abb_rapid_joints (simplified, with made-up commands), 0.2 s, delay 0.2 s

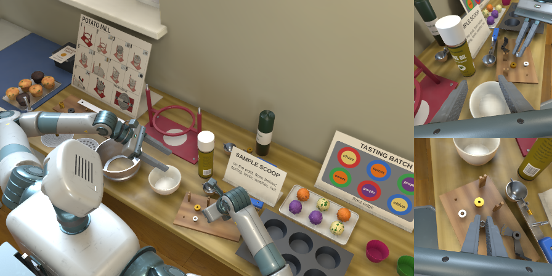R joints 41 33 -50 125 -119 85 -4, 503 -45 42, 15 50 -86, 96 -28 0, 13. L joints 48 65 -56 132 -108 47 3, 536 175 141, 40 -65 -64, -85 -53 0, 68. Torso joints 762. Base. Camera -191 -546 1317, 56 41 -72, 60 -80 1
T_ROB_R: MoveAbsJ [40.5,33.4,-50.2,124.8,-119.3,85.0,-4.1], v10, fine, tool0;
T_ROB_R: g_MoveTo 12.9;
T_ROB_L: MoveAbsJ [48.1,65.3,-56.0,131.5,-107.9,47.0,2.8], v10, fine, tool0;
T_ROB_L: g_MoveTo 67.5;
Set_torso [762.1];
Set_base [0.0,0.0,0.0];

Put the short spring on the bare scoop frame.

T_ROB_R: MoveAbsJ [47.3,32.3,-48.0,118.1,-112.1,87.0,-8.8], v200, fine, tool0;
T_ROB_R: g_MoveTo 10.0;
Set_base [0.0,0.1,0.0];
